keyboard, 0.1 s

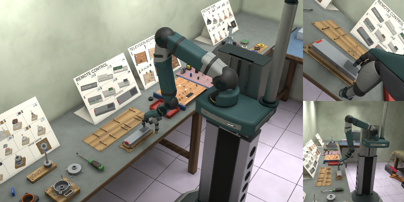R -1 1311 1617, -5 100 -7, -78 1 62, 49, tips 15 3 124, 15 91 126, 6 43 74. Base. Camera 1369, 0 57 82, 100 -1 0

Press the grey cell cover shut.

> d1 f8 s1 x1
